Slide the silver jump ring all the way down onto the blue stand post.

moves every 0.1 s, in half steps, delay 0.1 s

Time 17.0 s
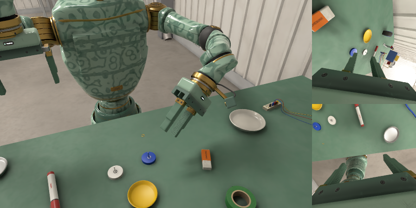C536 R420562356500600500408500460110e354527382 L504590342440564452450423460040e547564439

done
